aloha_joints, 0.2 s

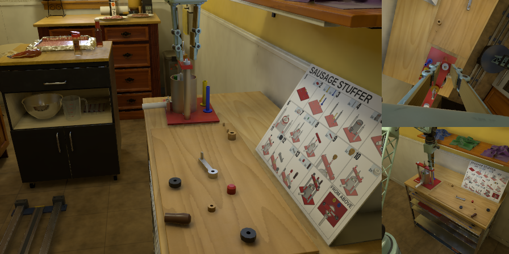R joints -16 35 88 0 57 -90, 830 221 1124, 0 -1 -100, -96 -27 0, 36. Torso joints 147. Base. Camera 656 -946 1378, 14 90 -41, 99 -16 -1
[-0.271, 0.612, 1.535, -0.007, 0.994, -1.564, 0.21, 0.147, 0.000, 0.000, 0.000]

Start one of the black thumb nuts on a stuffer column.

[-0.252, 0.584, 1.536, -0.007, 1.021, -1.601, 0.21, 0.147, 0.000, 0.000, 0.000]
